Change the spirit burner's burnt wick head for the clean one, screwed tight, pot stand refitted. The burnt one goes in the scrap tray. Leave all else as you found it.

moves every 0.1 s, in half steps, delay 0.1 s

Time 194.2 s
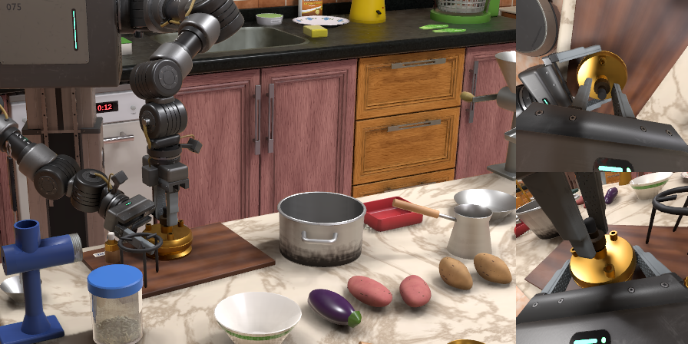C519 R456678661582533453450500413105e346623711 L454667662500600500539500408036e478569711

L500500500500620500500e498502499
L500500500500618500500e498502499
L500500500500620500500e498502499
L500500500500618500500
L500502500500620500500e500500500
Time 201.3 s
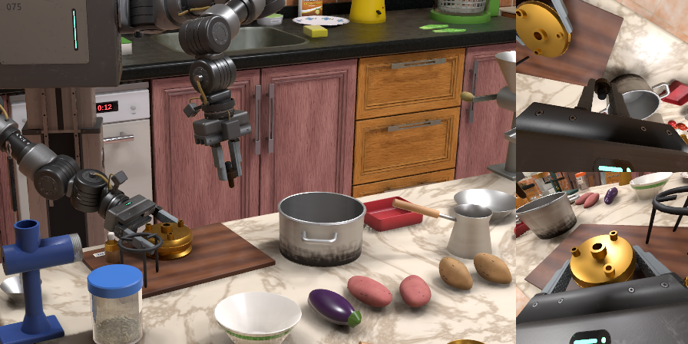C519 R456678661582533453450500413105e346623710 L492647676519598491581490557025e504559734

L612480544492498483500e551492568
L612484544492498483500e546494567
L612488541492500483500
L612494544492500483500
L612498544492500483500
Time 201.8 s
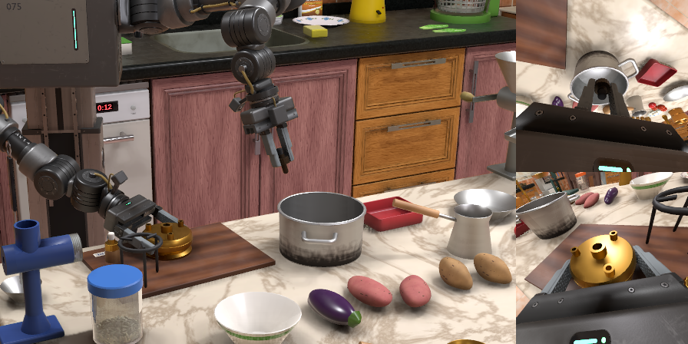C519 R456678661582533453450500413105e347623711 L521643687532593484579482558025e517560752

L612502544492500483500
L612506541493498481500
L612512541492498483500
L609520542492500483500
L606530542492500483500
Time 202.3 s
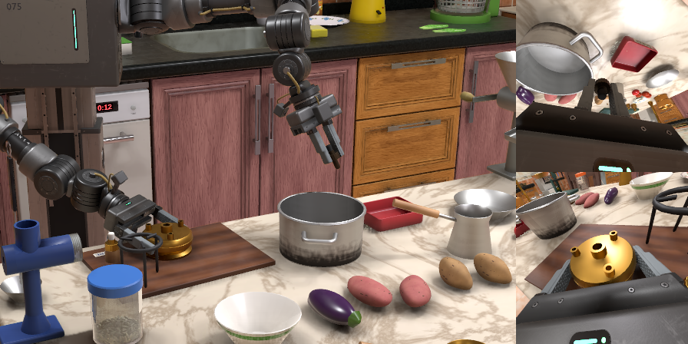C519 R456678661582533453450500413105e346623711 L546645697544587480576476560025e524566766

L603540540492500483500e520550564
L595556537493500486500e514554558
L586566534492500487500
L575570529493500488500
L564568523495500489500
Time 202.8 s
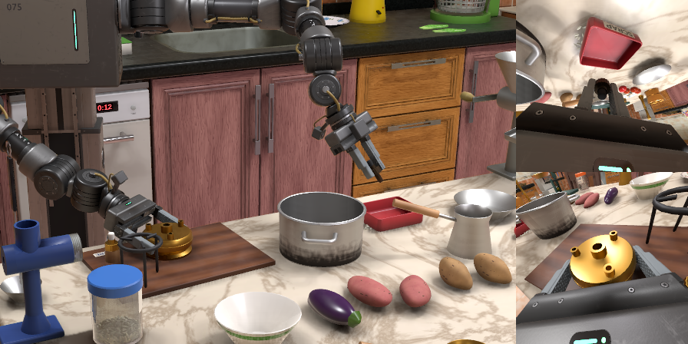C519 R456678661582533453450500413105e346623710 L572660707555579475572469562025e528578781

L542552516496502492500
L525534510496502495500
L509516504
L503506499
hold
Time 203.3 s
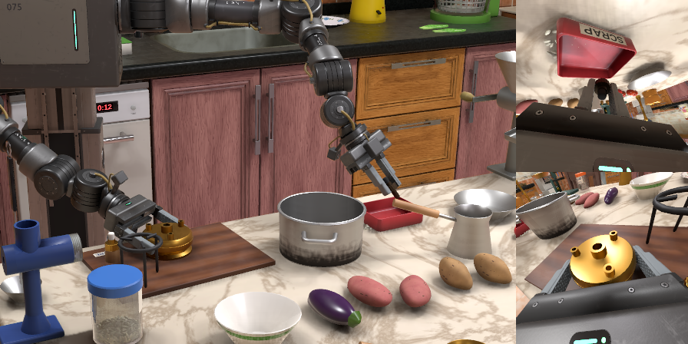C519 R456678661582533453450500413105e346623710 L579668710558577473571468562025e528581782

hold
hold
L498512499
L498526496
L499544494
L499556494
